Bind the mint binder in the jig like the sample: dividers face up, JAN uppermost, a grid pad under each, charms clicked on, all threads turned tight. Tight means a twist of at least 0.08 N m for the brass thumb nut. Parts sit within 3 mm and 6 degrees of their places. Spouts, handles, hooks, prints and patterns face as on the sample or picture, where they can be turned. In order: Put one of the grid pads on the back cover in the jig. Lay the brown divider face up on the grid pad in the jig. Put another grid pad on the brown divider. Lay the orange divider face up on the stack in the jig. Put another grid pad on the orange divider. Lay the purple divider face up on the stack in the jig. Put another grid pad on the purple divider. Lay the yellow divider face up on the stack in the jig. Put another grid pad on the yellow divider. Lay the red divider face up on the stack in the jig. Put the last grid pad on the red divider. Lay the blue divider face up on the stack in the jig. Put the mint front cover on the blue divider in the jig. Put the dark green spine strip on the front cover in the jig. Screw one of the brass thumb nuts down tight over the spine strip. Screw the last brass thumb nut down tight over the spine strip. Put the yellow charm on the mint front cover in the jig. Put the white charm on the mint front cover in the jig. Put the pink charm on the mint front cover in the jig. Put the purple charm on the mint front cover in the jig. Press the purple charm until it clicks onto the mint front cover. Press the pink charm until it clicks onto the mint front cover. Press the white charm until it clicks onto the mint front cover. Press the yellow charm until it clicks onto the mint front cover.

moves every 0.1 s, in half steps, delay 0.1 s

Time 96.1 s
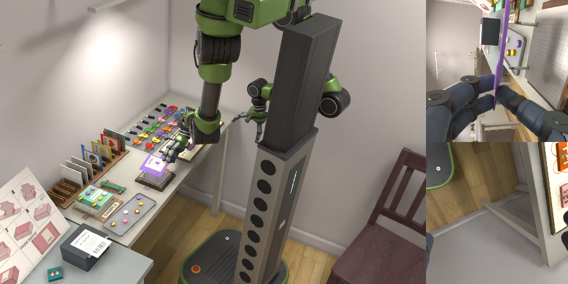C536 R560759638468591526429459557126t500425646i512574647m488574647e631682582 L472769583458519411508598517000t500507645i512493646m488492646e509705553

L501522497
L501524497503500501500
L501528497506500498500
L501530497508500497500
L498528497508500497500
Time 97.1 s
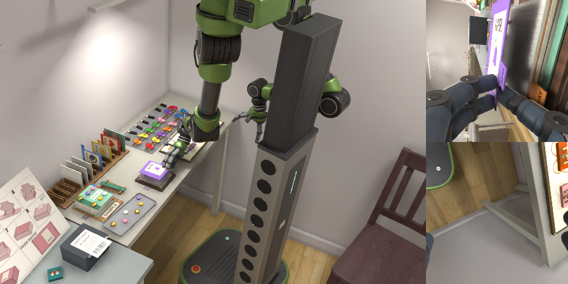C536 R560759638468591525429459557126t500425646i512574647m488574647e631682582 L472777583458523412509597521000t500507645i512493646m488493646e509704555

hold
hold
L499488496498500501500
L501476497496500501500
L499466498494500502500
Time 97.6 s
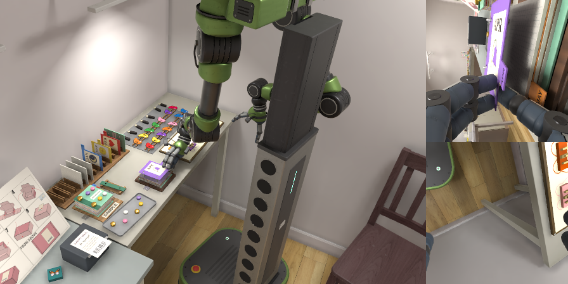C536 R560759638468591525429459557126t500425646i512574647m488574647e631682582 L472776583458523412509597521000t500507645i512493646m488493646e509704554

L500462500494500502500
L500462500495500503500
L502464499495500503500
hold
L500486500
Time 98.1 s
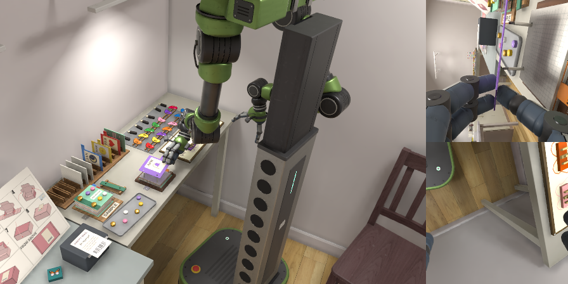C536 R560759638468591526429459557126t500425646i512574647m488574647e631682582 L472770583458519412507598518000t500507645i512493646m488492646e509705553

hold
hold
hold
hold
L501506497503500498500
L502512499507500495500
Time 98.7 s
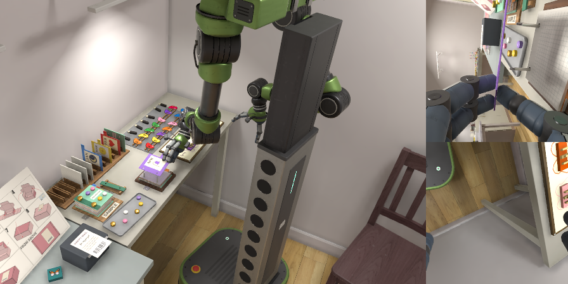C536 R560759638468591526429459557126t500425646i512574647m488574647e631682582 L472768583457518411507598517000t500507645i512493646m488492646e509705553

L502518499509500496500
L502520499508500497500
L501524497508500497500
L501528497507500495500
L498532497508500497500
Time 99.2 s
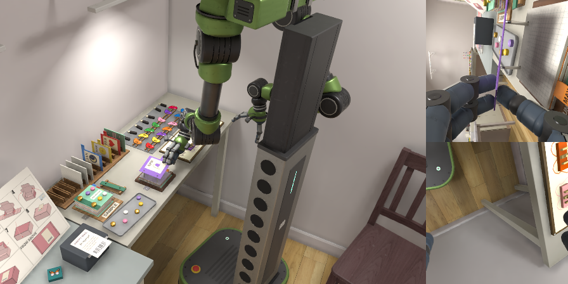C536 R560759638468591526429459557126t500425646i512574647m488574647e631682582 L473771583458523412509597521000t500507645i512493646m488492646e509705552

L498532497508500497500
L499524498
L501512497503500498500
hold
hold
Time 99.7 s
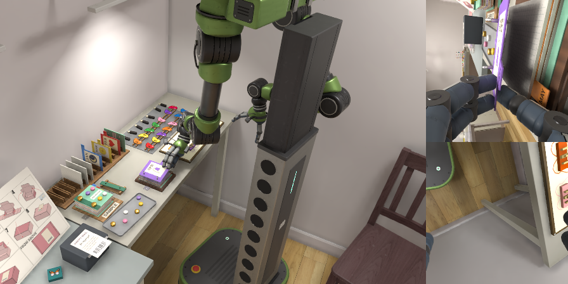C536 R560759638468591525429459557126t500425646i512574647m488574647e631682582 L472777583459528413511596525000t500507645i512493646m488492646e509705552

hold
hold
L499500498502500499500t500493498
L498500497508500497500t500497499i500503499m500503499
L497500495514500493500t500500499i500499500m500499500
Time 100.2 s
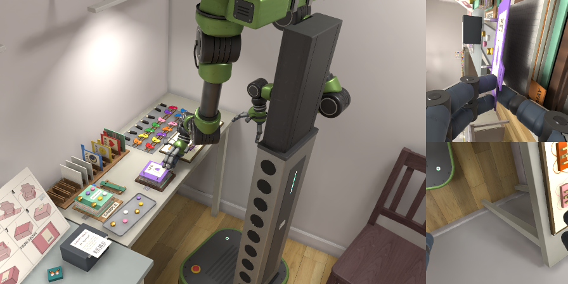C536 R560759638468591526429459557126t500425646i512574647m488574647e631682582 L472777583459529414512596526000t500507645i512493646m488492646e509705551

L497500492525500487500t500501499i500498500m500498500
L496500491535500483500t500503500i500497500m500497500
L497500492542500480500t500504500i500496500m500496500
L499500496544500479500t500504500i500496500m500496500
L505498507546500478500t500504500i500498500
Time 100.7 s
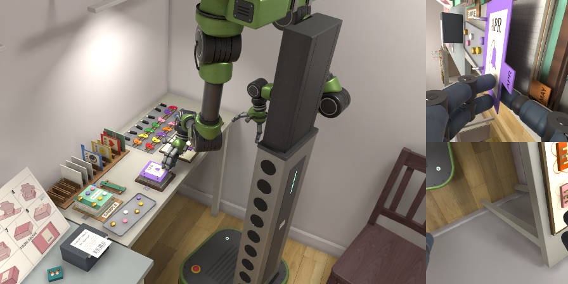C536 R560759638468591525429459557126t500425646i512574647m488574647e631682582 L472778582462547420520588542003t500510645i512490646m488490646e511706541

L507494517546500478500i500498500
L504472517547500480500t500502500
L491450508545500481500i500499501
L455444487541500482500
L416452470535500483500t500501501m500499501
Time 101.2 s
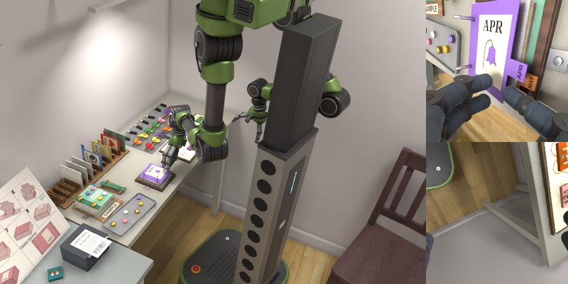C536 R560759638468591525429459557126t500425646i512574647m488574647e631682582 L473775585472575440532566568010t500514645i512487646m488487646e515706528

L386466457530500487500
L369474452526500489500
L364478451523500491500
L361480450523502491500
L360482448523502491500
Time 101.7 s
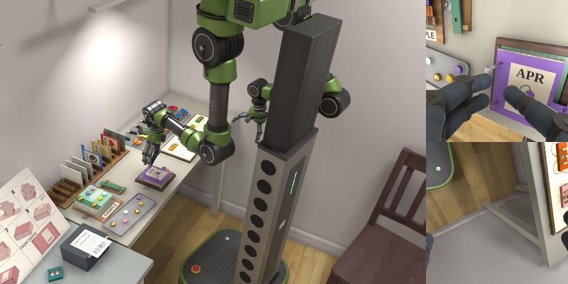C536 R560759638468591526429459557126t500425646i512574647m488574647e631682582 L449767577482590460538544581012t500515646i512486647m488486647e517706531

L362482447523500491500
L362480447523500491500
L362480447522500490500
L362480447522500490500
L362480447522500490500
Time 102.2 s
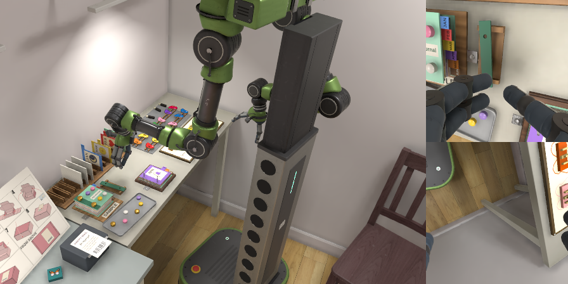C536 R560759638468591526429459557126t500425646i512574647m488574647e631682582 L420764568489596476541526587012t500515646i512487647m488486647e498705539

L363480449525500490500
L365480449525500490500
L378482453522500492500
L394486459517500493500
L425498469513500494500
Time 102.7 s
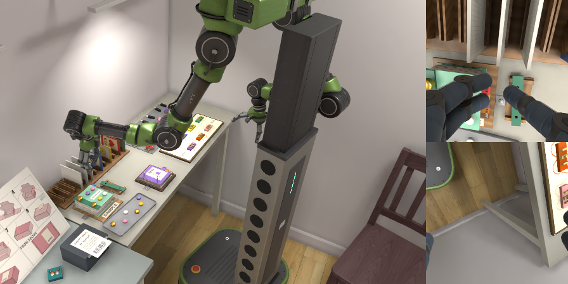C536 R560759638468591526429459557126t500425646i512574647m488574647e631682582 L393761558496600492543509590012t500515646i512487647m488486647e471697538

L453510481508500497500
L479512490504500499500
L492508496
hold
hold
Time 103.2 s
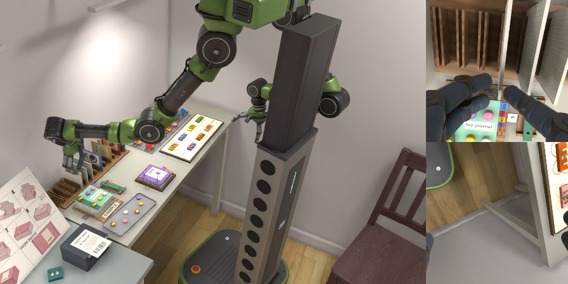C536 R560759638468591526429459557126t500425646i512574647m488574647e631682582 L384763555499600497543503590012t500515646i512487647m488486647e463692537

L503498501
hold
hold
hold
L504496502
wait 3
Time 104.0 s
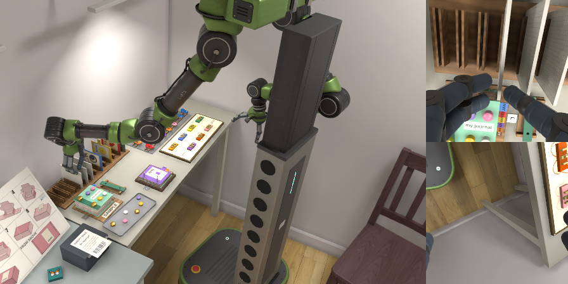C536 R560759638468591526429459557126t500425646i512574647m488574647e631682582 L385762556499600497543503590012t500515646i512487647m488486647e463692537

hold
L504508499
L504516499
L504522499
L503520501
L500512500
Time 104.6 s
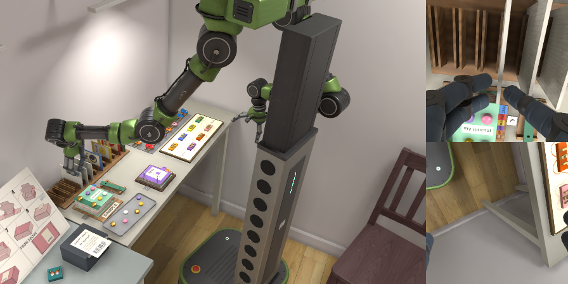C536 R560759638468591526429459557126t500425646i512574647m488574647e631682582 L385766555499600497543503590012t500515646i512487647m488486647e463692537

hold
hold
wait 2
L504502502497500502500t500494500i500506500m500506500
L504504502492500503500
L505502504491500504500t500494500i500506500m500506500
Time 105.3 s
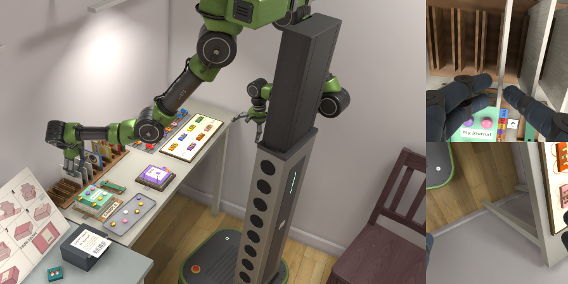C536 R560759638468591526429459557126t500425646i512574647m488574647e631682582 L385767555498600496543504590011t500514646i512487647m488486647e462692537

L503500505491500504500t500494499i500506499m500506499
L505498504493500505500t500497499i500502499m500502499
Lt500494497i500505498m500504498
L503496501t500491495i500507496m500506496
L502492499m500507496
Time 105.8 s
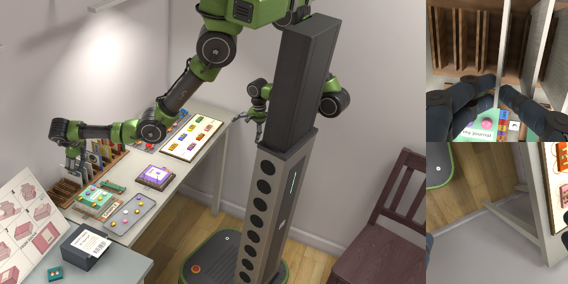C536 R560759638468591526429459557126t500425646i512574647m488574647e631682582 L385767556496599491543510590000t500509646i512492647m488491647e464693539

L502478499t500491496i500508496m500508497
L504460499i500508497m500507498
L514436500494500502500
L528420498489500505500
L557428495478500510500
